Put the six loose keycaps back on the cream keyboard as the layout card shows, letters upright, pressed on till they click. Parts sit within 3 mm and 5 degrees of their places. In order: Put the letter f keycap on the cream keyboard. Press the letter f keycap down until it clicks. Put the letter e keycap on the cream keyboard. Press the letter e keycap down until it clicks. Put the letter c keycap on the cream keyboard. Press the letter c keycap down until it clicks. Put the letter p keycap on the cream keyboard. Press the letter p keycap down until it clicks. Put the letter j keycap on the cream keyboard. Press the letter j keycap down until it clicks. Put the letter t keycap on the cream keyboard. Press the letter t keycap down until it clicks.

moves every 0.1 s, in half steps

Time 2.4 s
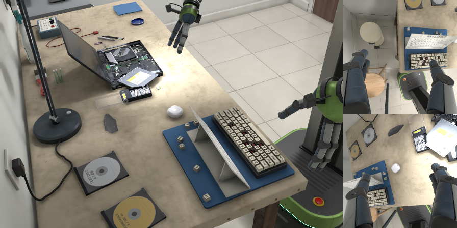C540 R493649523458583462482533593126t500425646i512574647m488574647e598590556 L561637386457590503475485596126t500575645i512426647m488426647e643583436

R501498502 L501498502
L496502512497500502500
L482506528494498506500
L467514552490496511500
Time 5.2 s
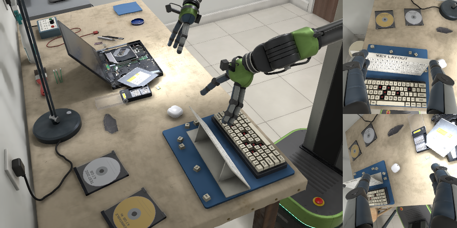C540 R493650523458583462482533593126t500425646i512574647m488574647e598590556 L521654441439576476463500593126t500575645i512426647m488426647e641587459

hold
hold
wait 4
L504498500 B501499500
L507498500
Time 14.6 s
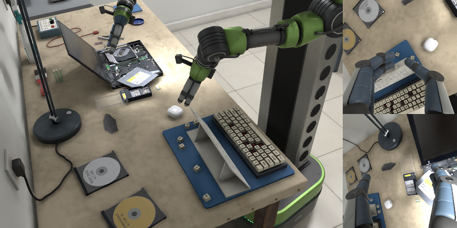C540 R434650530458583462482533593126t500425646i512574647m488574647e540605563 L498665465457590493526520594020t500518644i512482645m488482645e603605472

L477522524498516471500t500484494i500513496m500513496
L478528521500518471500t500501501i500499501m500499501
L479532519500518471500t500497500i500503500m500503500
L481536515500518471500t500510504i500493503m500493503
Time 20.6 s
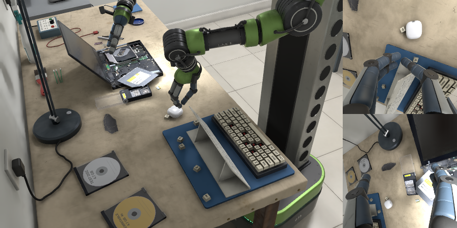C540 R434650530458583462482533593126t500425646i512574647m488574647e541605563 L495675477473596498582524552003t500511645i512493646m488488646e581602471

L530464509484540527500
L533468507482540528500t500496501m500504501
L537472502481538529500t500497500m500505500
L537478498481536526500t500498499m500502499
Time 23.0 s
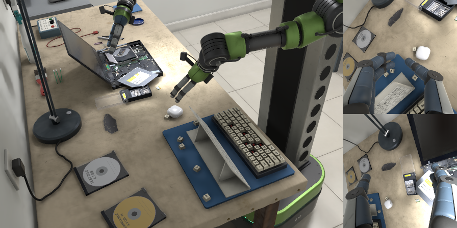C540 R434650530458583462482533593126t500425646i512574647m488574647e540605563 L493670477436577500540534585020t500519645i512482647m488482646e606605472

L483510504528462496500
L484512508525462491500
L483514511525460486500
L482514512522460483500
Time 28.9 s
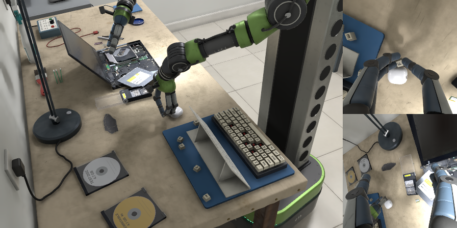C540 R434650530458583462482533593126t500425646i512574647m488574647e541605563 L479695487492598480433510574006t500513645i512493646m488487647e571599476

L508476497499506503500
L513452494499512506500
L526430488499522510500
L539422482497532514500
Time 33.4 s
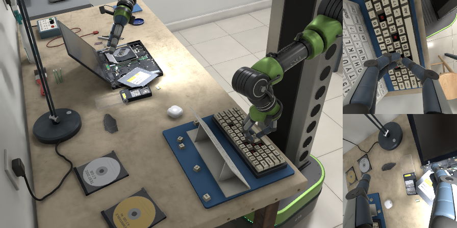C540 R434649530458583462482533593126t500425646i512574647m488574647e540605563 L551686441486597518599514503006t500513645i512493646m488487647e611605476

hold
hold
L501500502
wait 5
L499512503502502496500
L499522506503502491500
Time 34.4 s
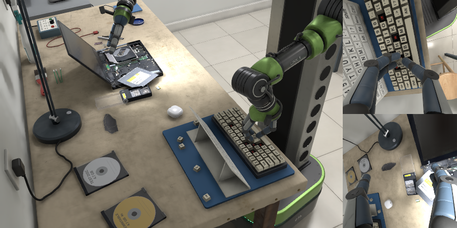C540 R434649530458583462482533593126t500425646i512574647m488574647e540605563 L551686442486597518599513503006t500513645i512493646m488487647e611605475

L498524504
L501518502
hold
L503504501m500502500
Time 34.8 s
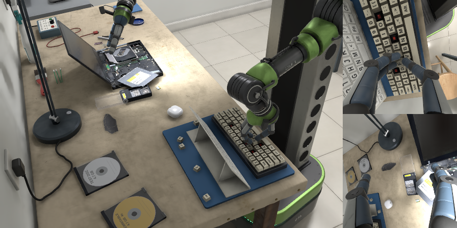C540 R434650530458583462482533593126t500425646i512574647m488574647e540605563 L551690442490598520600510502006t500513645i512493646m488487647e608605473

Lt500499500m500501500
Lt500501500i500499500m500499500
Lt500503500i500497500m500498500
Lt500504500i500496500m500497500
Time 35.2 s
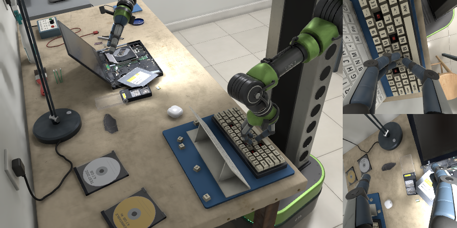C540 R434649530458583462482533593126t500425646i512574647m488574647e540605563 L551690442490598520600510502008t500514646i512492646m488486647e608605473

Lt500505500i500495500m500495500
Lt500504500i500492501
hold
L503500501m500500499
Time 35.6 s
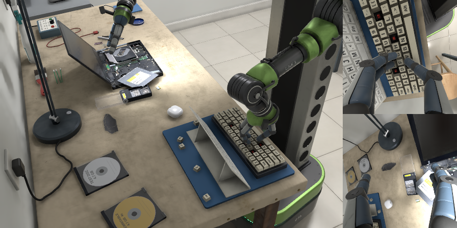C540 R434650530458583462482533593126t500425646i512574647m488574647e540605563 L551690442490598520600510502019t500519646i512485646m488481647e608605473

Li500497500
Lm500501500
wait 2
L498494501489500502500
L494490499479498504500
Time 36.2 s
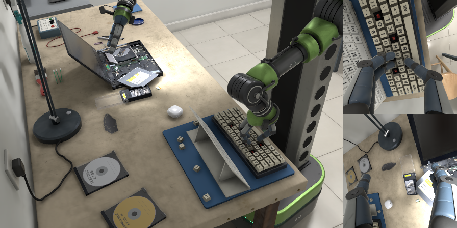C540 R434650530458583462482533593126t500425646i512574647m488574647e540605563 L551690442490598519600510502020t500519646i512482646m488482647e608605474

L491486501470498505500
L490484499469498508500
L489488498476498518500
L487490494487498528500
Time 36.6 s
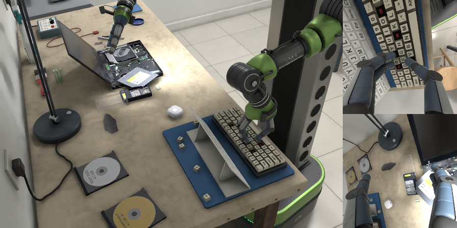C540 R434649530458583462482533593126t500425646i512574647m488574647e540605563 L549688441486599502599514501020t500519646i512482646m488482647e614605476

L491496494496500527500
L495500496
L499508498
L500512500
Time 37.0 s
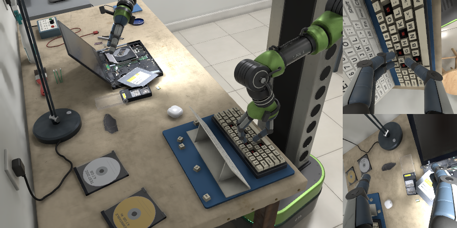C540 R434649530458583462482533593126t500425646i512574647m488574647e540605563 L547688440474597501597526501020t500519646i512482646m488482647e618604478

L500518500
L500522500
hold
Lt500502501
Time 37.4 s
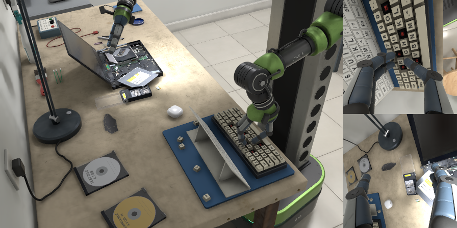C540 R434649530458583462482533593126t500425646i512574647m488574647e540605563 L547690440475597500597525501017t500516644i512482646m488482647e617604478

L500512500t500504502
hold
Lt500506503
Lt500507503
L498498501499498503500
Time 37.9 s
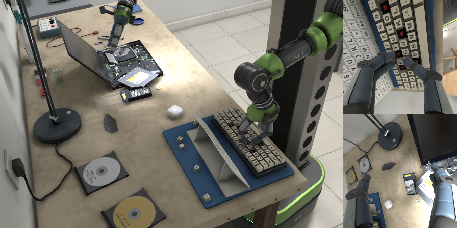C540 R434649530458583462482533593126t500425646i512574647m488574647e540605563 L547690440475597500597525501017t500516644i512482646m488482647e617604478

L495474503499496506500t500508503
L487456506498492511500t500508503
L477444512497484521500t500504502
L469444518496478531500t500498499
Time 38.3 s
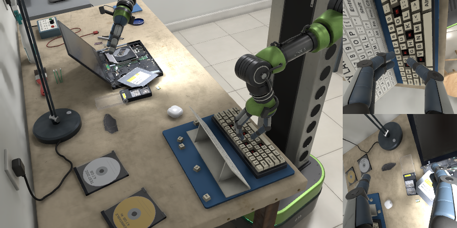C540 R434650530458583462482533593126t500425646i512574647m488574647e540605563 L544684441468595497595532506025t500523647i512482646m488482647e619604479

L462452522498472537500t500496499
L458460523499470539500
L455464522500470540500t500498499
L455466522503470541500
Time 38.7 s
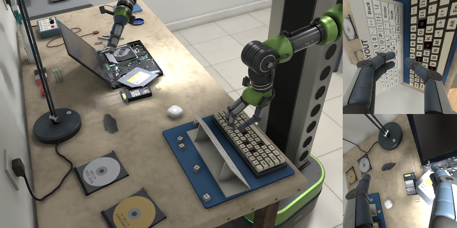C540 R434649530458583462482533593126t500425646i512574647m488574647e540605563 L536677445450586489583552520021t500519646i512482646m488482647e626603481

L452466521506470542500
L449466521511470538500
L444464520514468536500
L438462519520468530500
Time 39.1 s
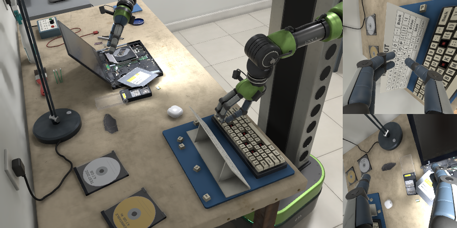C540 R434649530458583462482533593126t500425646i512574647m488574647e540605563 L527671448435574483565566537020t500519645i512482646m488482647e631601482

L432460516526466521500
L429460512532468508500
L431462511534468497500
L432466508535470487500
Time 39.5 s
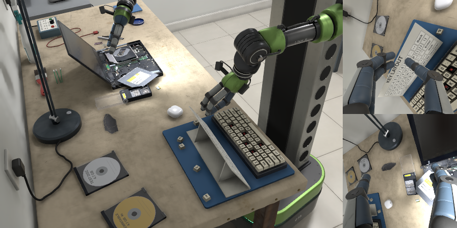C540 R434649530458583462482533593126t500425646i512574647m488574647e540605563 L516664450435574483553561559020t500519645i512482646m488482647e625603479

L438474507534472478500
L441482505532472472500
L444490505530472469500
L444500505527472468500
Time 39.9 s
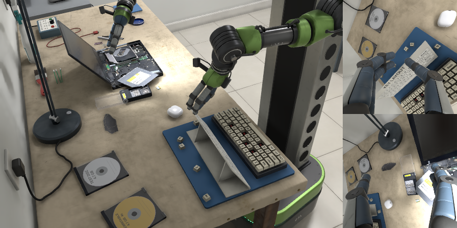C540 R434650530458583462482533593126t500425646i512574647m488574647e540605563 L506662451450585487549540577020t500519645i512482646m488482647e609605473

L442510506524472468500
L438524507523470469500
L432536508522470467500
L428550511520468468500
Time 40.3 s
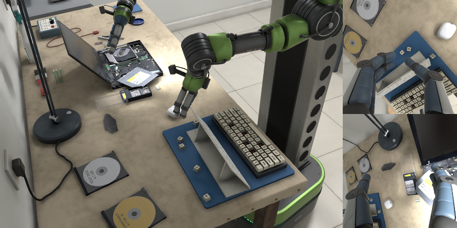C540 R434649530458583462482533593126t500425646i512574647m488574647e540605563 L495667452468594492540521589020t500519645i512482646m488482647e591604467

L429562512517466468500
L444570513515464469500
L465576513514464470500
L499576513512464471500
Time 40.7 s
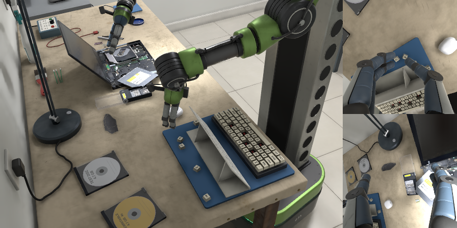C540 R434650530458583462482533593126t500425646i512574647m488574647e541605563 L486679454487599496524506597020t500519645i512482646m488482647e571598462

L531576511511466474500
L547572510509472480500
L547566506506482487500
L531550504503490493500
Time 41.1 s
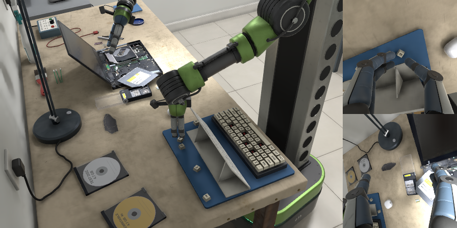C540 R434649530458583462482533593126t500425646i512574647m488574647e541605563 L493691456499600500509500600020t500519645i512482646m488482647e565595460

L517528501
hold
hold
hold
hold
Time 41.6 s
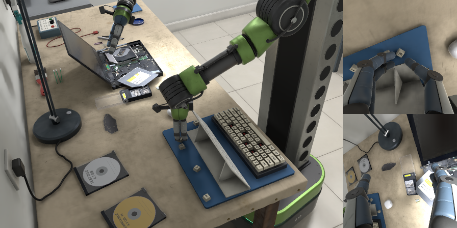C540 R434650530458583462482533593126t500425646i512574647m488574647e541605563 L494694456500600501508499600020t500519645i512482646m488482647e564595460

hold
hold
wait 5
L503512501500502500500
L501524502
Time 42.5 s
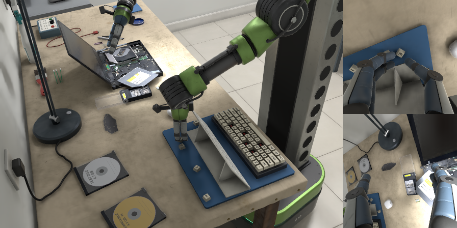C540 R434650530458583462482533593126t500425646i512574647m488574647e541605563 L494695456500600501509499600020t500519645i512482646m488482647e564594460

L501528502497504499500
L501522502
hold
L503504501500500500500
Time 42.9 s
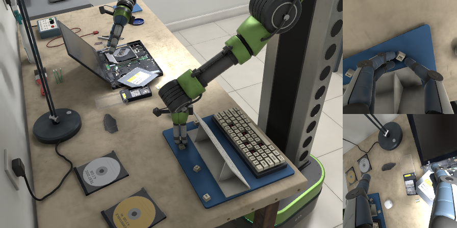C540 R434650530458583462482533593126t500425646i512574647m488574647e541605563 L494698456501600499510501599020t500519645i512482646m488482647e559592459

L503500501
Lt500496500i500504500m500505500
hold
Lt500495500i500505500m500506500
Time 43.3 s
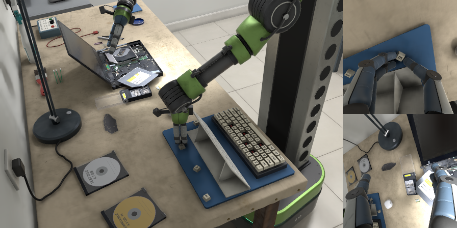C540 R434650530458583462482533593126t500425646i512574647m488574647e541605563 L494698456501600500510500600014t500516645i512485646m488486647e559591458

Lt500495500i500505500m500506500
Lt500495500i500505500m500506500
Lt500501500i500502500m500506500
Lt500501500i500500499m500506500
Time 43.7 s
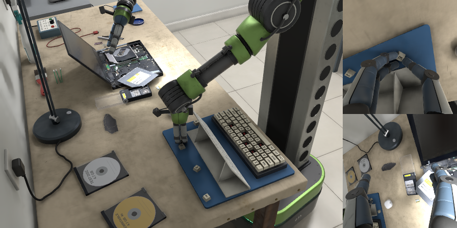C540 R434650530458583462482533593126t500425646i512574647m488574647e541605563 L494698456501600500510500599008t500514646i512487647m488492647e559591458

Lt500497499i500503499m500501499
L503498501i500502499m500500499
L503492501
L503484501i500503499
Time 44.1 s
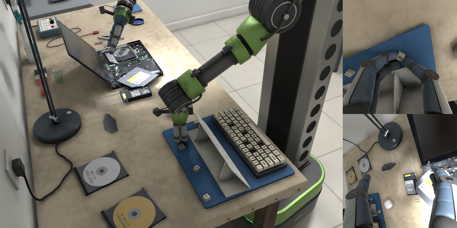C540 R434650530458583462482533593126t500425646i512574647m488574647e541605563 L494698456501600500510500599006t500512645i512487647m488493646e559592459

L503474501
L503468501
L502474499
hold
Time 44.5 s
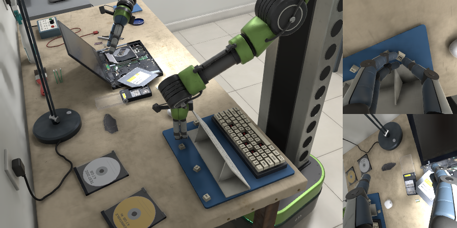C540 R434649530458583462482533593126t500425646i512574647m488574647e541605563 L494694456501600500510500599006t500512645i512487647m488493646e564594460

L502494499
hold
hold
hold
L492478498499502506500
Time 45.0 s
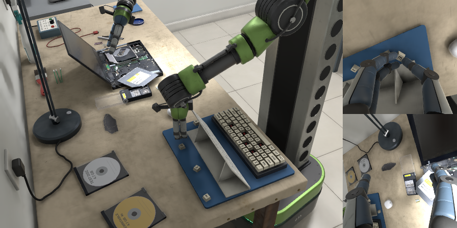C540 R434650530458583462482533593126t500425646i512574647m488574647e541605563 L494693456501600500510500599006t500512645i512487647m488493646e564594460

L478458495497506509500
L461442487491512520500
L452440481488518529500
L470436476485524536500
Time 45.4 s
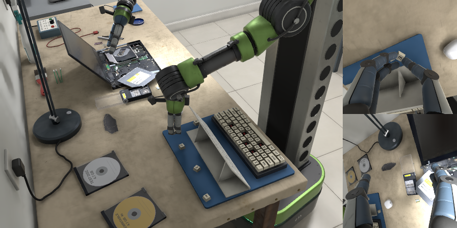C540 R434650530458583462482533593126t500425646i512574647m488574647e541605563 L488686454491600496515505599006t500512645i512487647m488493646e567596461

L498432475483526537500
L530426476482526538500
L551426476480526539500
L563430476479528537500
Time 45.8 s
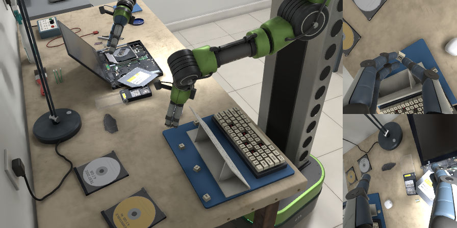C540 R434650530458583462482533593126t500425646i512574647m488574647e541605563 L489674450469595489527519594006t500512645i512487647m488493646e583602465

L567436475476528537500
L569446477475528535500
L570456479474526533500
L578468481470528531500
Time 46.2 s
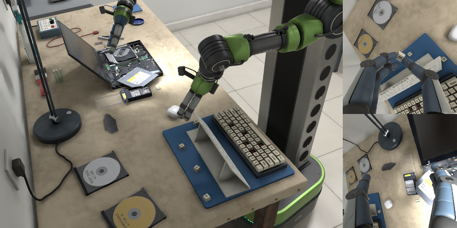C540 R434650530458583462482533593126t500425646i512574647m488574647e540605563 L500665446449584484536538585006t500512645i512487647m488493646e603605471

L583480482469528525500
L585492483470526517500
L577502486471526507500
L553506490465536497500
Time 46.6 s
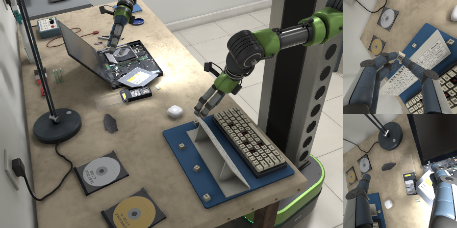C540 R434649530458583462482533593126t500425646i512574647m488574647e540605563 L511662444437575480541554573006t500512645i512487647m488493646e619604478

L527504494452552488500
L508500497438570481500
L503500501427582476500
L503500501421590473500
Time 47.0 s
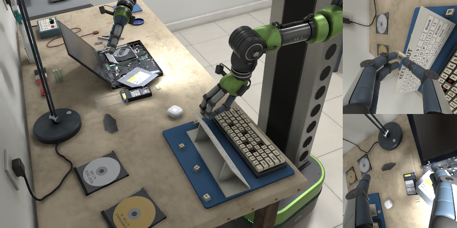C540 R434650530458583462482533593126t500425646i512574647m488574647e540605563 L516663443436574479567567532006t500512645i512487647m488493646e621604478

L503498501418594472500
L503498501416594473500
L503498501416594473500
L503498501416594473500
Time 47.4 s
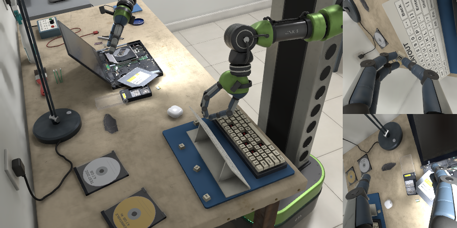C540 R434649530458583462482533593126t500425646i512574647m488574647e540605563 L516663443436574479575554462006t500512645i512487647m488493646e623604475

L503498501416596473500
L502498499416596473500
L503500501416596473500
L503500501416594473500
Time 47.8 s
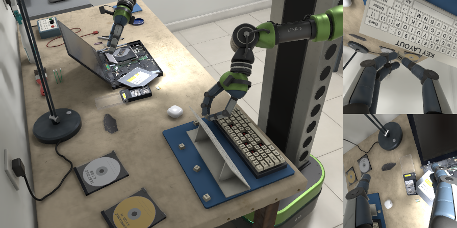C540 R434650530458583462482533593126t500425646i512574647m488574647e540605563 L516663443436574479543513411006t500512645i512487647m488493646e629603473

L503498501417592475500
L503498501424586478500
L506500501434576479500
L522508498452556481500
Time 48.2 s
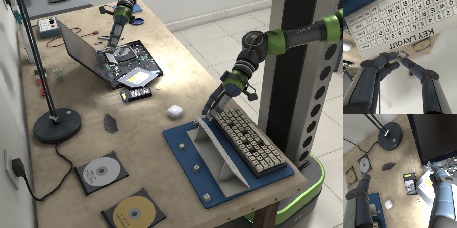C540 R434649530458583462482533593126t500425646i512574647m488574647e540605563 L516663443436574479494468406006t500512645i512487647m488493646e635601473

L543516493468540480500
L559524488482528476500
L566528484489524469500
L564530485495522463500
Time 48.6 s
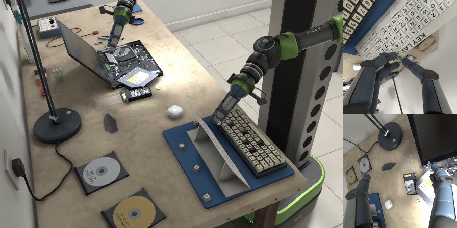C540 R434649530458583462482533593126t500425646i512574647m488574647e540605563 L524666441443580480469457415006t500512645i512487647m488493646e641598476

L558530484498520461500
L554530484501520461500
L551528484503518460500
L548526486504520459500
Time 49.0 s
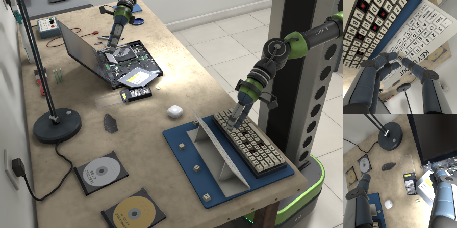C540 R434649530458583462482533593126t500425646i512574647m488574647e540605563 L534672438460591486451466420006t500512645i512487647m488493646e642597482

L545526485506520458500
L545528485509520459500
L545530485510520460500
L543536486511520462500
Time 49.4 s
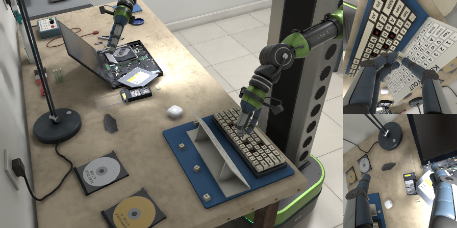C540 R434649530458583462482533593126t500425646i512574647m488574647e540605563 L541677436481598493437483425006t500512645i512487647m488493646e638599486

L538540489510518465500
L531544492508514471500
L520544494506510480500
L512532497
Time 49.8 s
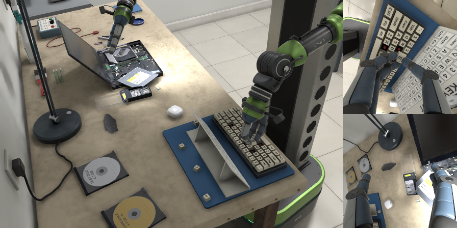C540 R434650530458583462482533593126t500425646i512574647m488574647e540605563 L547683435497600499429497430006t500512645i512487647m488493646e632600487

L506518498
hold
hold
hold
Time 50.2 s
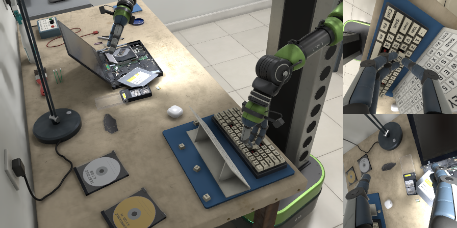C540 R434650530458583462482533593126t500425646i512574647m488574647e540605563 L548686434500600500428500431006t500512645i512487647m488493646e631601486

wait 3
L501510502
L501520502501502502500
L500524500
L500518500
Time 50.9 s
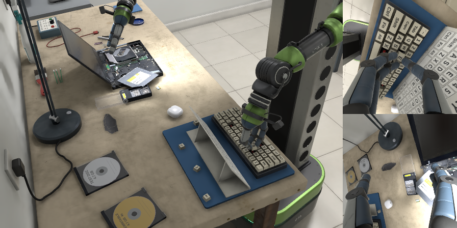C540 R434649530458583462482533593126t500425646i512574647m488574647e540605563 L547689434500600500427500431006t500512645i512487647m488493646e630601486

L500510500
Lt500499500
Li500501500
Lt500501500i500499500m500499500
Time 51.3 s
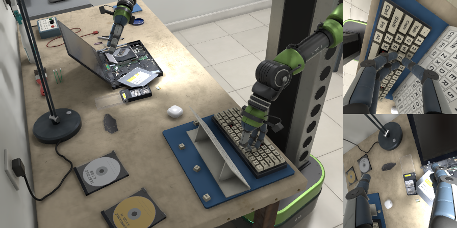C540 R434650530458583462482533593126t500425646i512574647m488574647e540605563 L547690434500600500427500431006t500513646i512487647m488493646e630601486

Lt500502500i500498500m500497500
Lt500504500i500496500m500496500
Lt500505500i500495500m500495500
Li500497500m500491501
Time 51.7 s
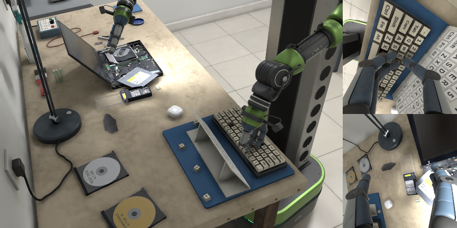C540 R434650530458583462482533593126t500425646i512574647m488574647e540605563 L547690434500600500427500431013t500516646i512483647m488490646e630601486

Lt500503500
hold
hold
hold
hold
